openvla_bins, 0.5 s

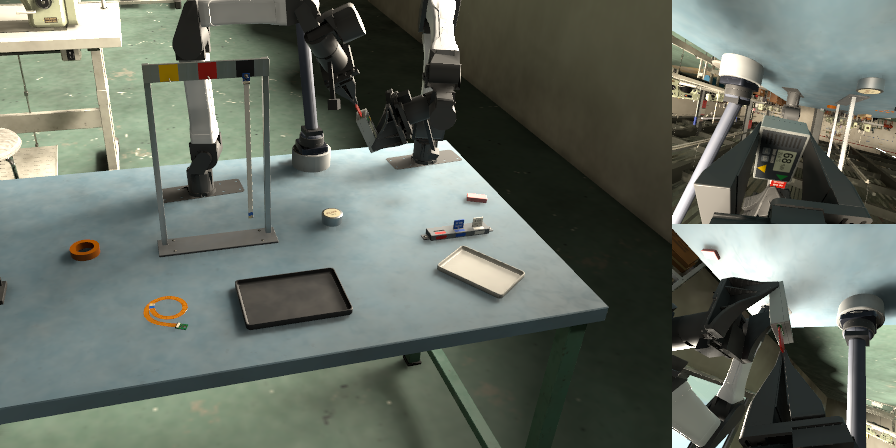R 42 -283 1576, 39 41 82, -90 34 27, 1. L 97 -195 1637, -92 30 25, -6 53 -85, 55. Camera 814, 4 -85 -52

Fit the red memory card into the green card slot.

130 132 129 127 126 129 0 127 130 125 124 127 130 152
